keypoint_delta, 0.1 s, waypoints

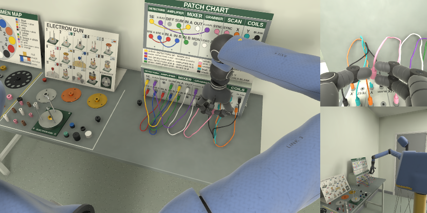R 222 841 699, 6 99 10, -90 1 44, 5, tips 0 -15 159, 15 11 160, -15 13 160. Base. Camera 1843, 0 75 66, 100 0 0

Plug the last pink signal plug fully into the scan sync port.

R502500549493500506499500498t500505498i500497499m500495497 B500500501
